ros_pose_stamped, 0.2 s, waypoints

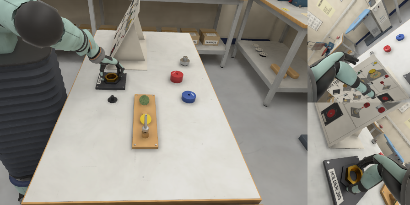R 398 -209 27, 0 0 -100, 97 25 0, 57, tips 13 5 105, 20 74 105, 5 75 105. L 460 -82 333, 0 0 -100, -100 0 0, 81, tips 13 10 103, 18 -89 104, 3 -90 105. Base. Camera 322 -979 525, 26 72 -64, 95 -29 5
right_pose: {position: {x: 0.3982, y: -0.2091, z: 0.0273}, orientation: {x: -0.612, y: -0.791, z: 0.000, w: 0.001}}
right_gripper: {position: 0.0566}
right_thumb: {thumb_x: 0.0131, thumb_y: 0.0052, thumb_z: 0.1047}
right_index: {index_x: 0.0202, index_y: 0.0735, index_z: 0.1054}
right_middle: {middle_x: 0.0052, middle_y: 0.0755, middle_z: 0.1051}
left_pose: {position: {x: 0.4603, y: -0.0823, z: 0.3325}, orientation: {x: -0.707, y: 0.707, z: 0.001, w: 0.000}}
left_gripper: {position: 0.0806}
left_thumb: {thumb_x: 0.0127, thumb_y: 0.0103, thumb_z: 0.1033}
left_index: {index_x: 0.0178, index_y: -0.0890, index_z: 0.1043}
left_middle: {middle_x: 0.0034, middle_y: -0.0895, middle_z: 0.1053}
base: {forward: 0.0000, left: 0.0000, turn_left: 0.000}

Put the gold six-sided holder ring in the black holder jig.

right_pose: {position: {x: 0.3985, y: -0.2094, z: 0.0316}, orientation: {x: -0.612, y: -0.791, z: 0.000, w: 0.001}}
right_gripper: {position: 0.0443}
right_thumb: {thumb_x: 0.0131, thumb_y: 0.0138, thumb_z: 0.1046}
right_index: {index_x: 0.0202, index_y: 0.0698, index_z: 0.1054}
right_middle: {middle_x: 0.0055, middle_y: 0.0722, middle_z: 0.1051}
left_pose: {position: {x: 0.4606, y: -0.0823, z: 0.3324}, orientation: {x: -0.707, y: 0.707, z: 0.001, w: 0.000}}
